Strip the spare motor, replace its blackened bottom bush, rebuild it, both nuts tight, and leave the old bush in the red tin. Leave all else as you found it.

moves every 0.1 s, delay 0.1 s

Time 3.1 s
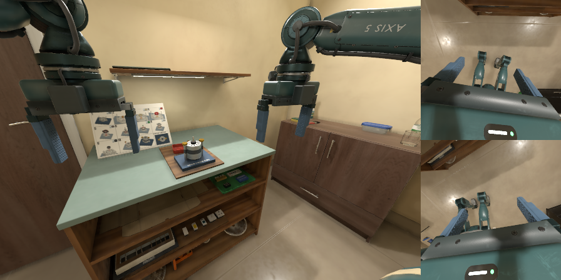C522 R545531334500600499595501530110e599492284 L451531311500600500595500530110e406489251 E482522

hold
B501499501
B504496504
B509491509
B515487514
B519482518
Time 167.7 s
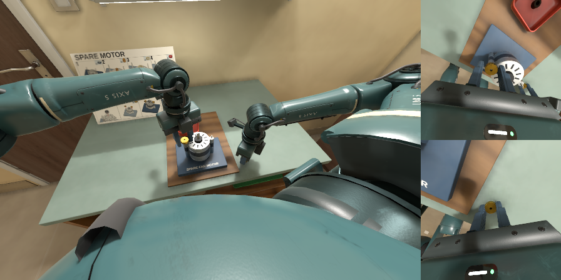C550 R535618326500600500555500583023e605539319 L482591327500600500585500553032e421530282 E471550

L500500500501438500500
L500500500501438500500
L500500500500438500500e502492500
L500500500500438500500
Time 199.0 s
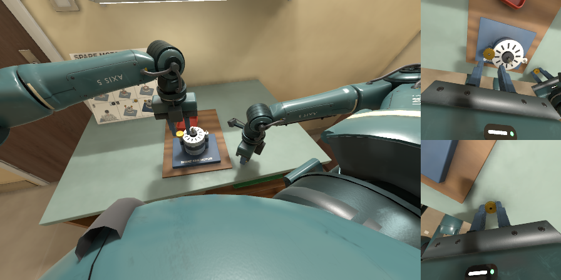C550 R535619326500600500555500583023e605539319 L479584330499600500597501524034e421527282 E471550

L496500507501446500500
L495500506500448500500
L496500506500456500500
L497500504500467500500
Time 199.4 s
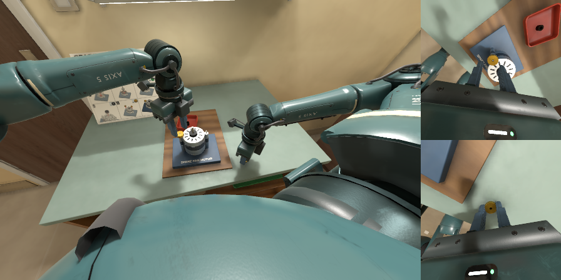C550 R535619326500600500555500583023e605539319 L477584333500600500553500585034e422526282 E471550

L499500502500481500500
hold
hold
hold
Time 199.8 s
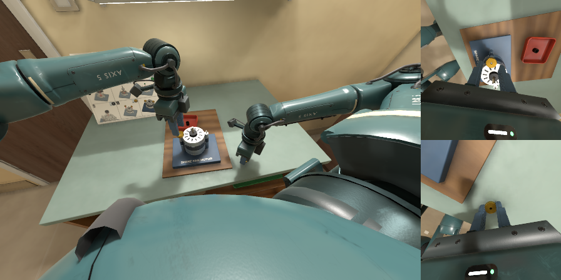C550 R535619326500600500555500583023e605539319 L477584334500600499524501597034e422526282 E471550

hold
L500507500
L500515500
L500518500
L500516500
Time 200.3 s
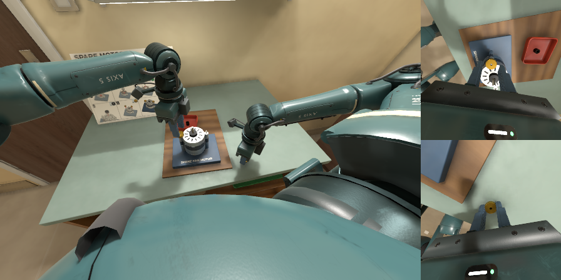C550 R535619326500600500555500583023e605539319 L477587334500600500524500597034e422527282 E471550

L500509500
hold
hold
L500500500500500500466
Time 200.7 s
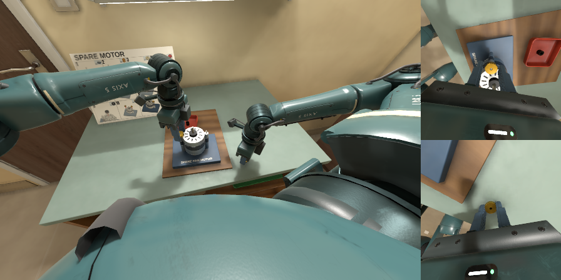C550 R535619326500600500555500583023e605539319 L477591334500600500524500597034e422529282 E471550

hold
hold
hold
L500500499500501500500
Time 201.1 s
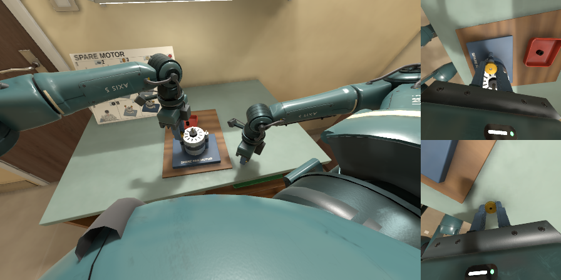C550 R535619326500600500555500583023e605539319 L477591334500600500524500597024e422529282 E471550

L500500499500507500500
L500500499500515500500
L500500499500519500500
L500500499499519500500
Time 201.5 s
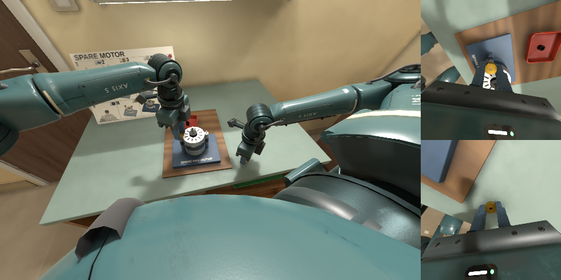C550 R535619326500600500555500583023e605539319 L477591334500600500537500593024e422530282 E471550

L500500499499515500500
L500500500500499500500
hold
hold
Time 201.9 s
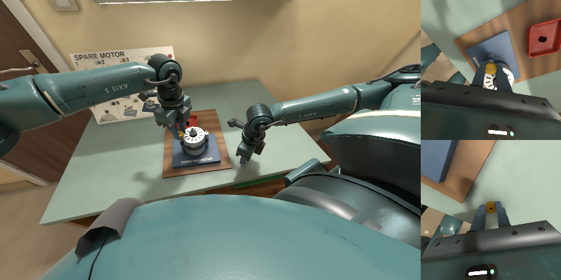C550 R535619326500600500555500583023e605539319 L477591334500600500548500588023e422530282 E471550

hold
hold
L500500500500499500511
hold
hold
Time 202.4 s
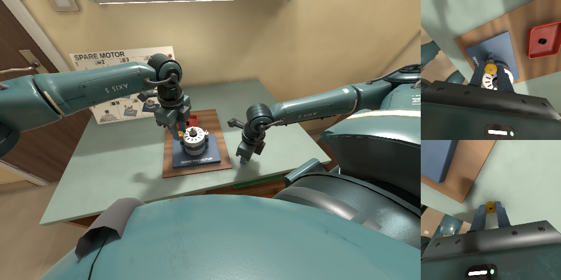C550 R535619326500600500555500583023e605539319 L477591334500600500545500589033e422530282 E471550

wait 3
R500499500
R500488500
R498474500 L500499500
R490463503500498500500 L500488499
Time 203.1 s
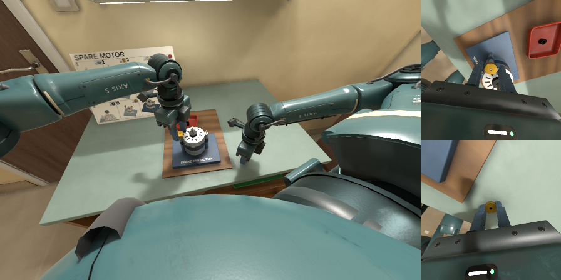C550 R535617326500600500555500583023e606538318 L477591334500600500544500590034e422530282 E471550

R479459507500494500500 L498474499
R469460510500492500500 L488469497
R463463512500491500500 L476473493500500500525
R460466513500489499500 L462480488
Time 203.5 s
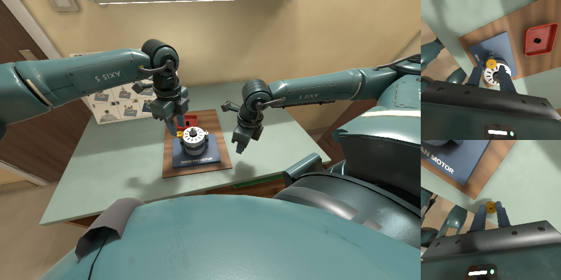C550 R527601328499600500549500587023e601535323 L475583334500600500544500590034e420526281 E471550

R459467513500488500500e461480525 L452486485
R456472513500488500500 L447489484
R455477514500489500500 L446489483
R459485512500490500500 L447489483
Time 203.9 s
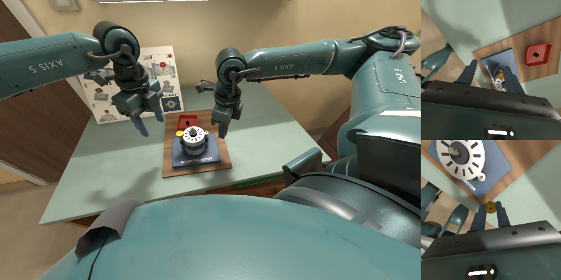C550 R510587334500600500534500594023e585527334 L456575328500600500544500590059e405522272 E471550

R467492510500492501500 L447489483
R481497506 L455490485
R493499503 L465492489
R500500501501499500500 L480496494
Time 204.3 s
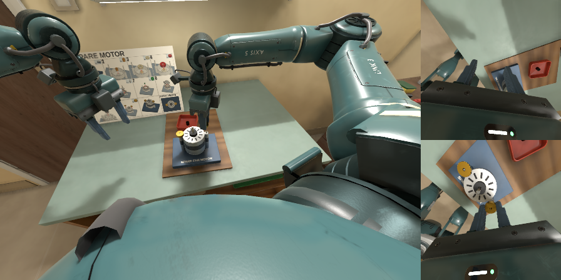C550 R496583338500600500524500597023e571524339 L435571322500600501544499590059e392521260 E471550

L492498497
R500500500500500500500
hold
hold
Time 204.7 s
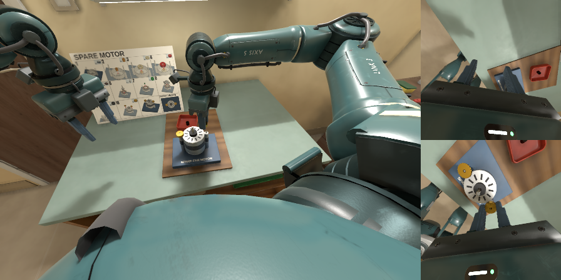C550 R496583338500600500523500597023e571524339 L430570320500600500544500590059e389521256 E471550

R504507499
R507513498
R506512498
R503508499
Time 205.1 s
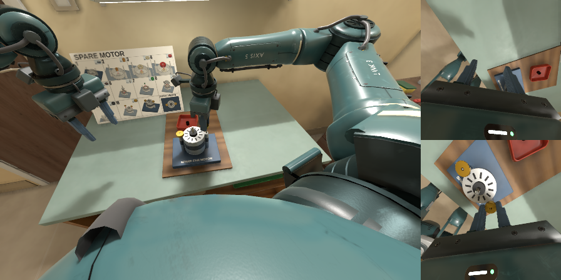C550 R497585338500600500523500597023e572526339 L430570320500600500544500590059e389521257 E471550

R501506500
R500505500
hold
hold
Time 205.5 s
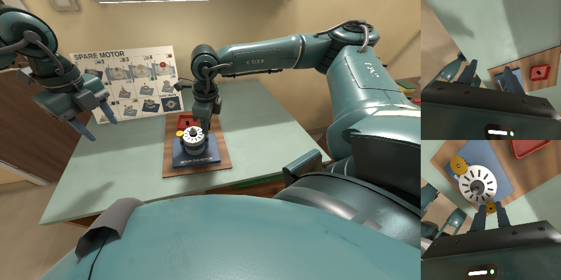C550 R498588338500600500523500597023e573527339 L430570320500600500544500590059e389521257 E471550

hold
R500503500
R500506500500504500500
R500505500500524500500e500497500
R500502500500547500500
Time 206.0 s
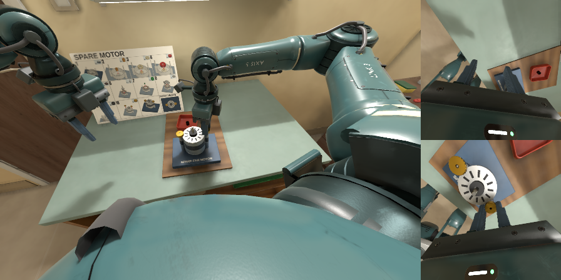C550 R498589338500600500524500597023e573527339 L430570320500600500544500590059e389521257 E471550

R500501500500559501500
R500501500500561501500
R500501500500561501500e500498500
R500501500500561501500
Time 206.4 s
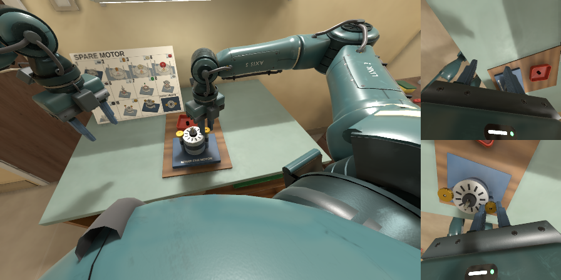C550 R498590338500600500585500553023e573527339 L430570320500600500544500590059e389521257 E471550

R500501500501561501500
R500501500501561501500e500499500
R500501500500561501500
R501501500500561501500e501497499
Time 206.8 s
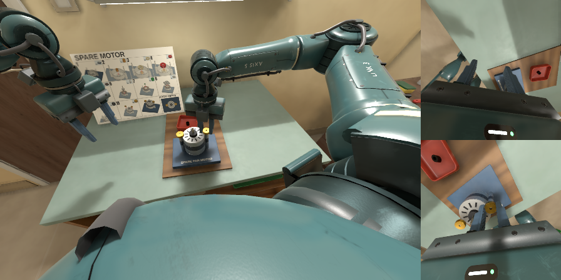C550 R498590338501600500595500469023e572526339 L430570320500600500544500590059e389521257 E471550

R501501500501561501500
R501501500501561501500
R501501500501561501500e502496499
R501501500501561501500
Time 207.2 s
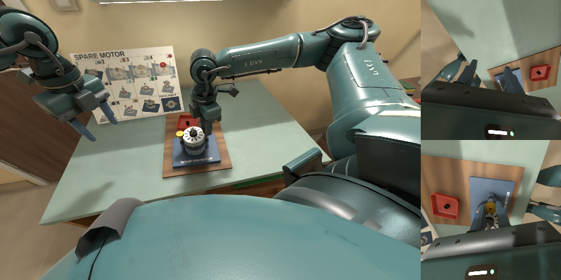C550 R498590338501600500537499407023e572525339 L430570320500600500544500590059e389521257 E471550

R501501500501561501500
R501501500501561501500
R501501500501561501500e501498500
R501501500500562501500
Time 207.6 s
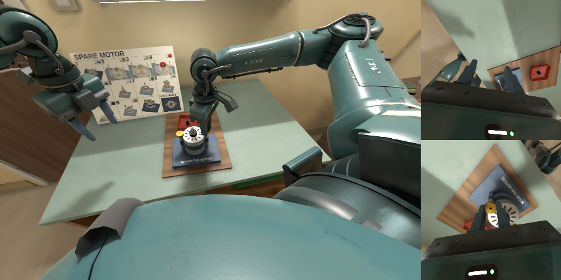C550 R498590338500600500452500412023e572524339 L430570320500600500544500590059e389521257 E471550

R501501500500562501500e500496499
R501501500500561501500
R501501499500561501500
R500501499500561501500e500498500
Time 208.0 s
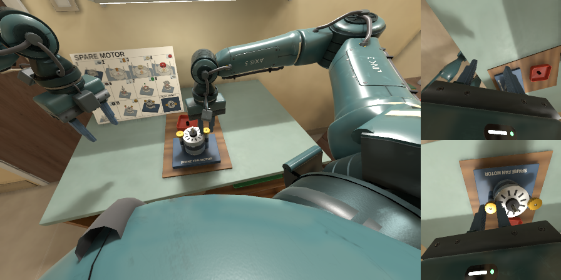C550 R498590338500600500404500471023e572523339 L430570320500600500544500590059e389521257 E471550

R500501500500561501500
R500501500500562501500e500495499
R500501500500561501500
R500501500500553501510
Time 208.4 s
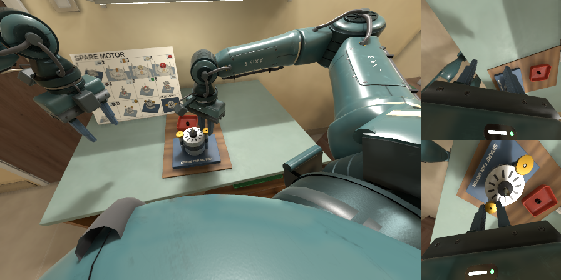C550 R498590338500600500424500565023e572522338 L430570320500600500544500590059e389521257 E471550

R500501500500512501500
R500501500500467501500
R500500500500443500500e501501500
R500500500500438500500
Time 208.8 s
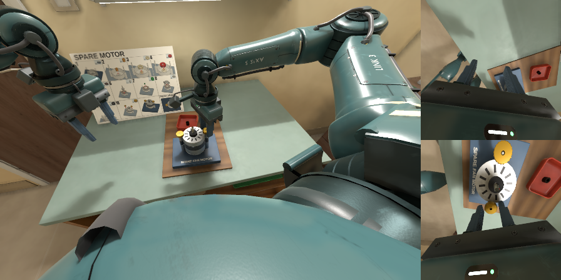C550 R498590338500600499438500579033e572522338 L430570320500600500544500590059e389521257 E471550

R499500500500438499500
R500500500500439499500
R500500500500438500500e499501500
R500500500500438500500
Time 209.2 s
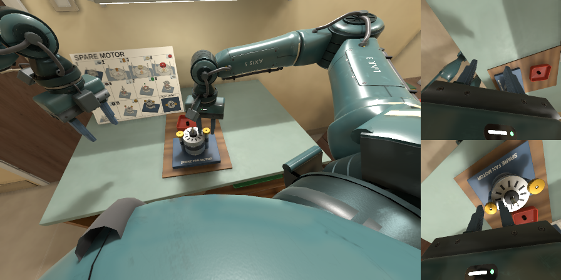C550 R498591338500600499400500502033e572524339 L430570320500600500544500590059e389521257 E471550

R500499500500438500500
R500500500500438499500
R500500500500439499500e501499500
R500500500500439499500
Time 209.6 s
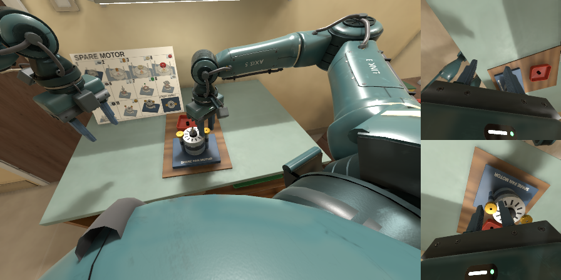C550 R498591338500600500436500423033e572525339 L430570320500600500544500590059e389521257 E471550

R500500500500438500500
R500500500500438499500
R500500500500438499500
R500500500500437499500e500500500
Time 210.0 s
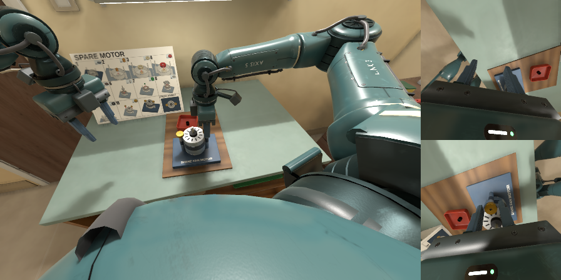C550 R498591338500600500519500402033e572525339 L430570320500600500544500590059e389521257 E471550

R500501500499438499500
R500500500500438499500
R500500500500438499500
R500500500500438499500e501500500
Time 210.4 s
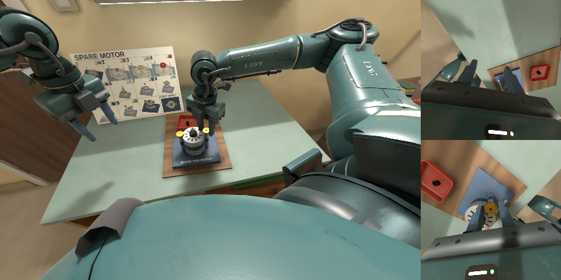C550 R498591338500600500589500454033e572526339 L430570320500600500544500590059e389521257 E471550

R500500500499438499500
R500500500499438499500
R500500500500438499500
R500500500500438500500e501499499
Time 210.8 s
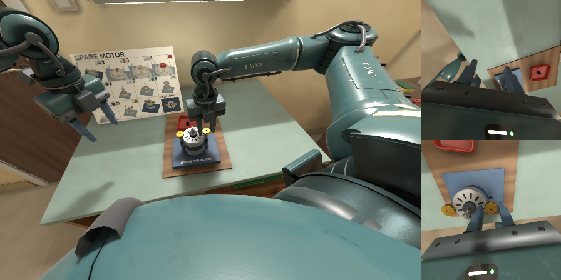C550 R498591338500600500596500530033e573527339 L430570320500600500544500590059e389521257 E471550

R500500500500438499500 Le500498499
R500500500500446499484
R500500500500488500500
R500500500500533501500
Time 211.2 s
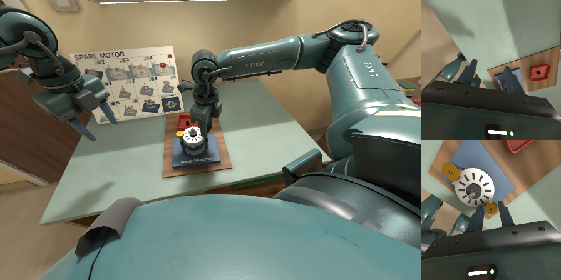C550 R498591338500600500530500595028e573527339 L430570320500600500544500590059e389521257 E471550

R500500500500557501500
R500500500500562501500
R500500500500562501492e498498500
R500500500500562501500
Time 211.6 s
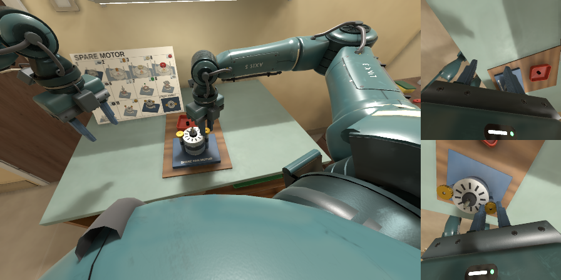C550 R498591338500600500581500559023e573527339 L430570320500600500544500590059e389521257 E471550

R500500500500562501500
R500500500500562501500e502496499
R500500500501562502500
R500500500501562502500
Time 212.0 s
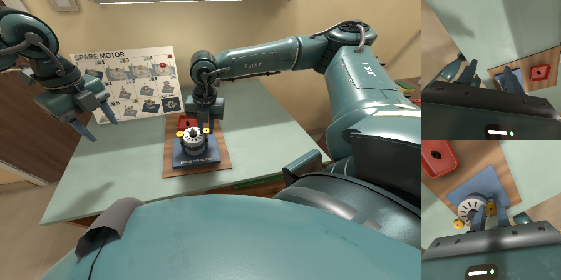C550 R498591338501600500596499474023e572526339 L430570320500600500544500590059e389521257 E471550

R501500500501562501500
R501500500501562501500e500498500
R501500500501562501500
R501500500501562501500e502495499
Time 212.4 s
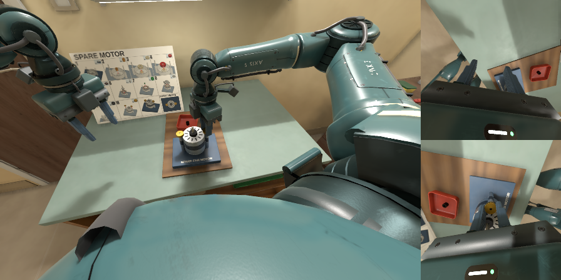C550 R498591338501600500540499409023e572526339 L430570320500600500544500590059e389521256 E471550

R501500500501562501500
R501500500501562501500
R501500500501562501500e500496499
R501500500500562501500
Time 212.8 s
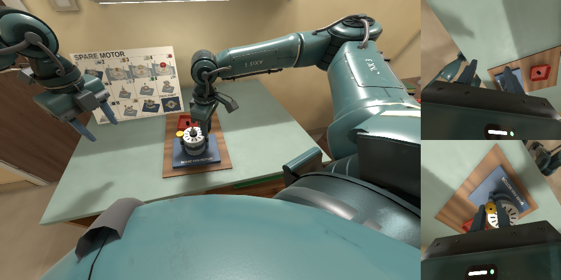C550 R498591338500600500464500407023e572525339 L430570320500600500544500590059e389521257 E471550

R501500500500562501500
R501500500500562501500
R500500500500562501500e499497500
R500500500500562501500
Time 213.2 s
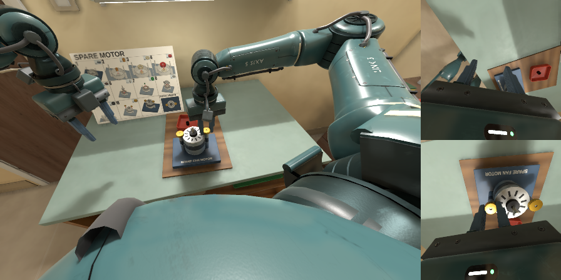C550 R498590338500600500402500480023e572524339 L430570320500600500544500590059e389521257 E471550

R500501500500562501500
R500501500500562501500e501496499 L500501500
R500501500501562501500
R500501500501557501500
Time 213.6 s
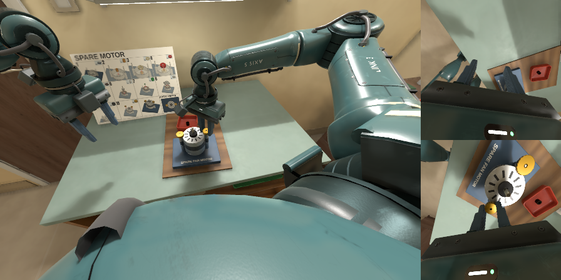C550 R498591338500600499423501564023e572523339 L430570320500600500544500590059e389521257 E471550

R500501500501537501500
hold
hold
hold
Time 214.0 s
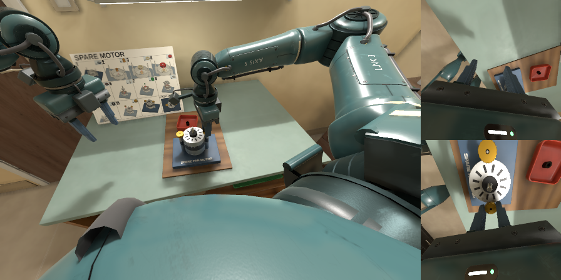C550 R498591338500600500468500595023e572522338 L430570320500600500544500590059e389521257 E471550

R500500500500475500510
R500500500500450500509e500502500
R500500500500439500500
R500500500500438500500
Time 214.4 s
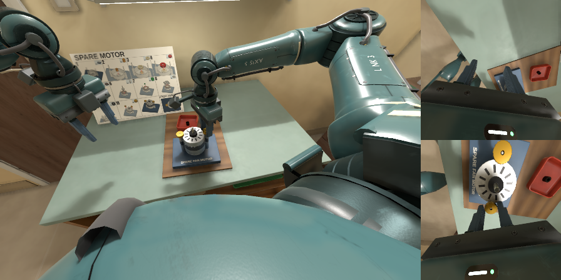C550 R498591338500600499439501579032e572522338 L430570320500600500544500590059e389521257 E471550

R500500500500438500500e500502500
R500500500500438499500
R500500500500438499500
R500501500500438499500e501500500
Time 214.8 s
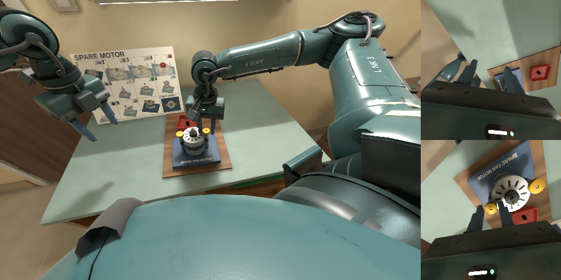C550 R498591338500600500400500502032e572523339 L430570320500600500544500590059e389521257 E471550

R500500500500439500500
R500499500500438500500
R500500500500438499500
R500500500500438499500
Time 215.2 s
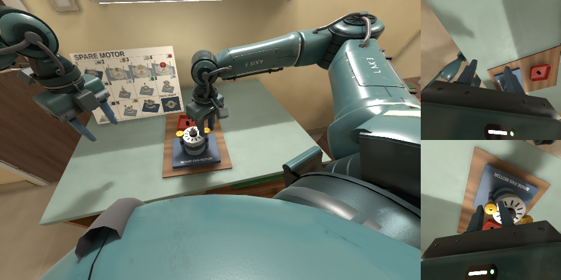C550 R498591338500600500436500423032e572524339 L430570320500600500544500590059e389521257 E471550

R500500500500438499500e500500500
R500500500500438499500
R500500500500439499500
R500500500499439499500
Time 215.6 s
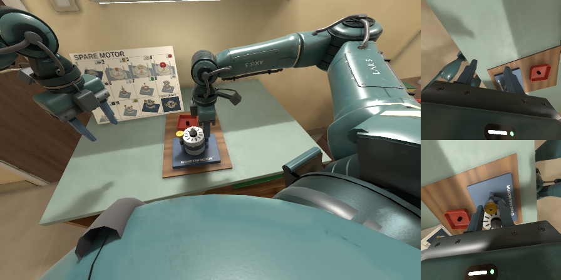C550 R498591338500600500509500400032e572525339 L430570320500600500544500590059e389521257 E471550

R500500500499438499500e502500500
R500501500500438499500
R500500500500438499500
R500500500500438499500
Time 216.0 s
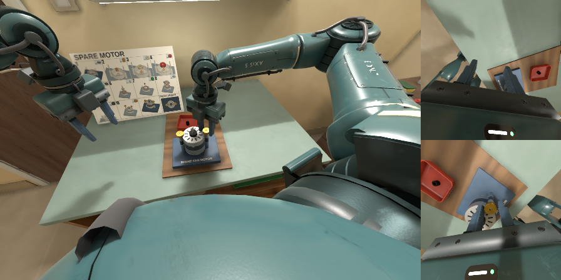C550 R498591338500600500589500453032e572526339 L430570320500600500544500590059e389521257 E471550

R500500500500438500500e500502500
R500500500500438499500
R500500500500438499500
R500501500499438499500e499502500
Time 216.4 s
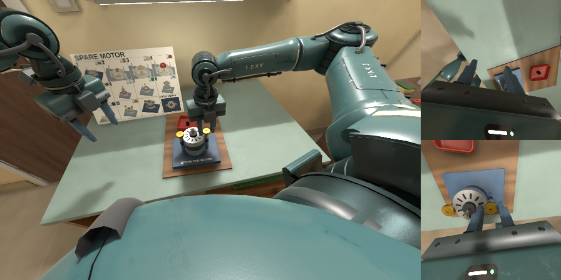C550 R498591338500600501592500540032e573528339 L430571320500600500544500590059e389521257 E471550

R500500500500438499500
R500499500500447499485
R500500500500488500500
R500500500500533500500e499496500
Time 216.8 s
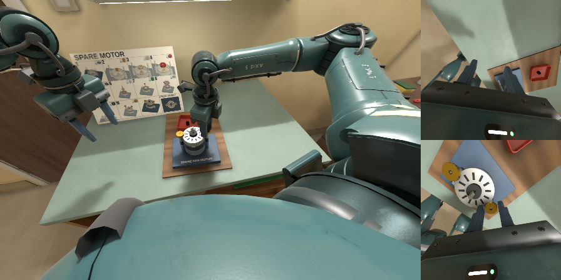C550 R498591338500600500530500595027e573528339 L430570320500600500544500590059e389521257 E471550

R500500500500557501500
R500501500500562501500
R500501500500562501492e499499500
R500501500500562501500
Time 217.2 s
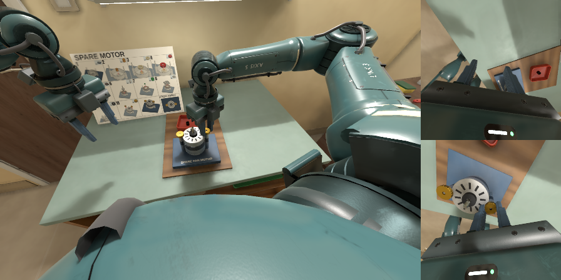C550 R498591338500600500581500559023e573527339 L430570320500600500544500590059e389521257 E471550

R500501500500562501500
R500501500500562501500e501496499
R500501500501562501500
R500501500501562501500
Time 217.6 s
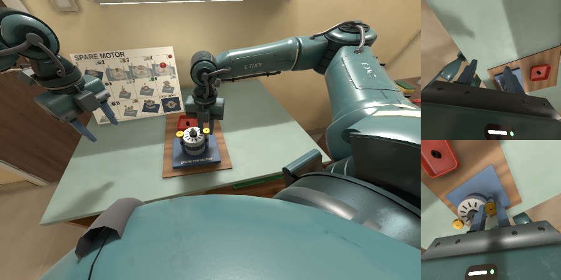C550 R498591338501600500597499474023e572526339 L430570320500600500544500590059e389521257 E471550

R501501500501562501500
R501501500501562502500e503497499
R501501500501562502500
R501501500500562501500
